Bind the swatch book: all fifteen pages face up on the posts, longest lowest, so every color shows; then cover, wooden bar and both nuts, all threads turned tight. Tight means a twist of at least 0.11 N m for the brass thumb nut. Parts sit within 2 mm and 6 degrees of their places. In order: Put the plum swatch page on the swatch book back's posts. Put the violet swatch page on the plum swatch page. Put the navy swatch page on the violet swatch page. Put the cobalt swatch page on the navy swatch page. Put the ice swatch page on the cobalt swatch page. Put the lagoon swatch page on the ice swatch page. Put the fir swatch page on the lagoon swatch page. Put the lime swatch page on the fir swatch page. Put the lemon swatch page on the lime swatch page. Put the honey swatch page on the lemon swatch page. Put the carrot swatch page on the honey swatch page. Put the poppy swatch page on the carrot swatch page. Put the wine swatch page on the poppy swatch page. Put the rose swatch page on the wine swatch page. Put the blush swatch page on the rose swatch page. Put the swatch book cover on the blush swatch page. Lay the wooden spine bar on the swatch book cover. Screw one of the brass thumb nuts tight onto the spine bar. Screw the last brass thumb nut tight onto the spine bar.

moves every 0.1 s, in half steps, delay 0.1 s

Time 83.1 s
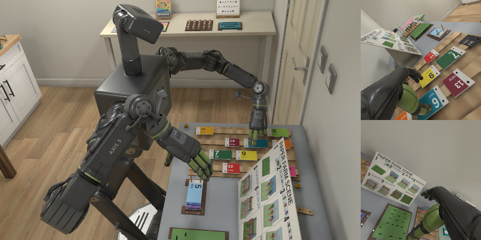C539 R489663400500600500595500470096t515488623i521606624m504606625r487607622l472604602e417655363 L561753522499600498521502598066t515494625i524413625m507413626r490460566l479461559e518691597

L513524515499490498500
L504510505
hold
L498498499
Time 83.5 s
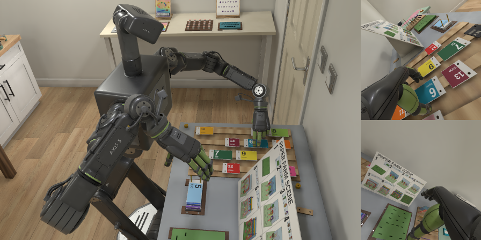C539 R489663400500600500595500470096t515488623i521606624m504606625r487607622l472604602e417655363 L564758525500600498514502599066t515494625i524413625m507413626r490460566l479461559e517693597

hold
hold
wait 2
L498510501
L498520501500498500500
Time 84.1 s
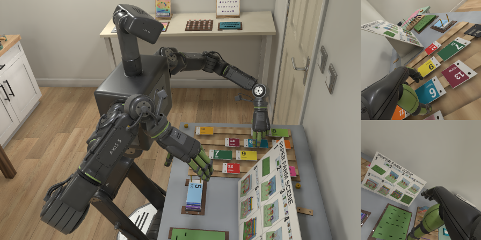C539 R489663399500600500595500470096t515488623i521606624m504606625r487607622l472604602e417655363 L564758524500600498514502599066t515494625i524413625m507413626r490460566l479461559e517693597

L498522501
L499520502e503502495
L498514501
L500504500
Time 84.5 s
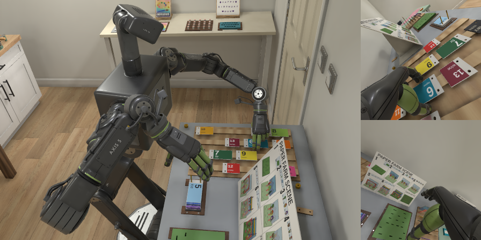C539 R489663399500600500595500470096t515488623i521606624m504606625r487607622l472604602e417655363 L564763524500600498513502599066t515494625i524413625m507413626r490460566l479461559e517694596

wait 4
L498500501
hold
L498500501
L498498501t500499500
hold
hold
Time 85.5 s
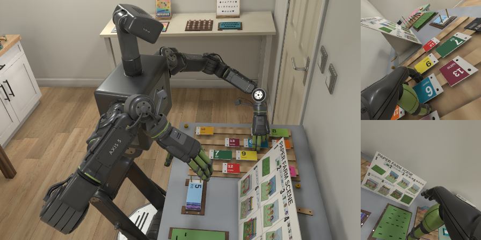C539 R489663399500600500595500470096t515488623i521606624m504606625r487607622l472604602e417654363 L564764524500600498513502599065t515493625i524413625m507413626r490460566l479461559e517695596

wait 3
Lt500496500i500505500m500505500
hold
Lm500505500
Lt500496500i500504500m500504500
hold
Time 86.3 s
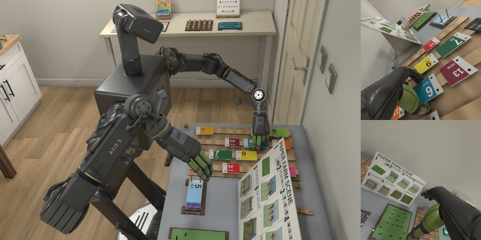C539 R489663399500600500595500470096t515488623i521606624m504606625r487607622l472604602e417654363 L564764524500600498513502599058t515490625i524418625m507418626r490460566l479461559e517695596

Lt500501500i500501500m500501500
Lt500496500i500501500m500502499r500500499l500500499
Lt500495500r500500497l500500498
L499496502i500502500l500500497
L499488502t500495500m500503500r500500497
L496476499500502500500i500503500r500500497l500499498
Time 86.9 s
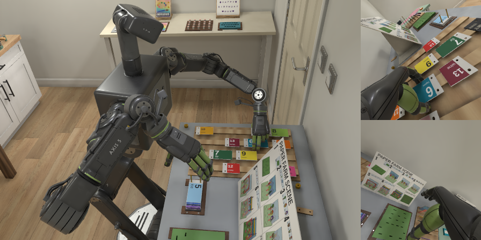C539 R489663399500600500595500470096t515488623i521606624m504606625r487607622l472604602e417654363 L564764524500600498513502599055t515490625i524419626m507419625r490460564l479461557e517694596

L489458491500506500500l500499498
L477444480500512500500r500499498
L460436464500524500500
L444438448500534500500
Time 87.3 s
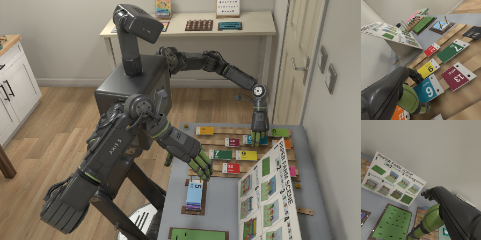C539 R489663400500600500595500470096t515488623i521606624m504606625r487607622l472604602e417654363 L562756522500600498518502598055t515490625i524420626m507420626r490460561l478460555e518692597

L430452436500542500500
L419470428500548500500
L415486421500550500500
L412496418501552502500e536522434
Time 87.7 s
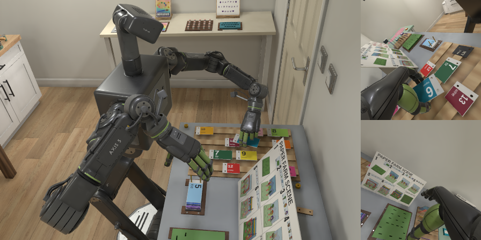C539 R489663399500600500595500470096t515488623i521606624m504606625r487607622l472604602e417654363 L550746511500600498542502591055t515490625i524420626m507420626r490459560l478460555e522692592

L411500421501552502500e537522424
L413498420500552500500e534524414
L413498420500554500500e531524403
L411498421500554500500
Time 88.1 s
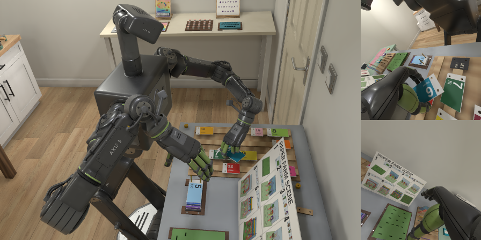C539 R489663399500600500595500470096t515488623i521606624m504606625r487607622l472604602e417655363 L529746491499600499577502563055t515490625i524420626m507420626r490459560l478460555e530697576

L413498420500552500500
L411500421500552500500
L413502422500552500500
L414508424500550500500
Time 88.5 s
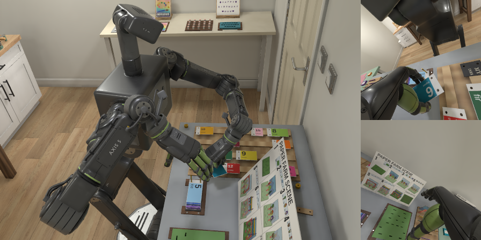C539 R489663399500600500595500470096t515488623i521606624m504606625r487607622l472604602e417654363 L510746473499600500596501528055t515490625i524420626m507420626r490459560l478460555e534702551

L423514432500544500500
L437514446498536501500
L458512465498526501500
L476508482500516500500
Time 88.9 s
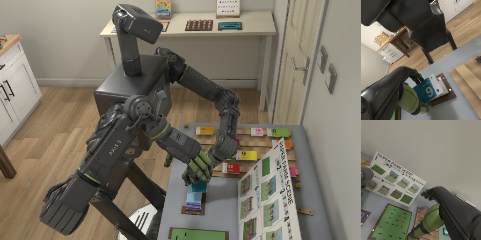C539 R489663399500600500595500470096t515488623i521606624m504606625r487607622l472604602e417654363 L493748458499600500600501494055t515490625i524420626m507420626r490459560l478460555e530704526

L489502493
hold
L499498502
hold
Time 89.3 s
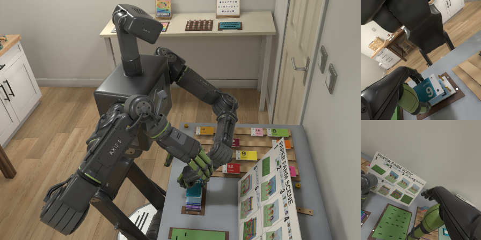C539 R489663399500600500595500470096t515488623i521606624m504606625r487607622l472604602e417654363 L490750455499600501599501487055t515490625i524420626m507420626r490459560l478460555e528704521

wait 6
L499498504t501495500
hold
hold
hold
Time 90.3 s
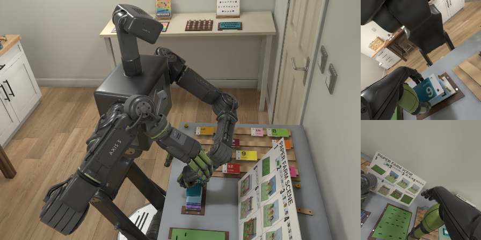C539 R489663399500600500595500470096t515488623i521606624m504606625r487607622l472604602e417654363 L490750456499600500599501487055t515490625i524420626m507420626r490459560l478460555e528704521

hold
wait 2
L498502515499502502500
L500506527
L502506527
